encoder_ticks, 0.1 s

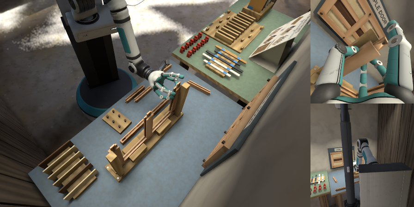R joints -16 45 113 -8 -68 94, 743 226 239, 92 39 0, 39 -92 -3, 35, tips 0 -28 147, 90 -29 145, 16 20 146, -10 21 145, -98 -32 142. Torso joints 649. Base. Camera 1134 -108 934, -46 27 -85, 44 90 5
1869,2558,3329,1961,1278,3123,35,0,-28,147,90,-29,145,16,20,146,-10,21,145,-98,-32,142,649,0,0,2048

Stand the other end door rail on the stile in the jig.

1866,2572,3323,1970,1266,3124,20,-1,1,130,89,-29,145,23,-1,138,-17,-3,136,-100,-32,140,649,0,0,2048
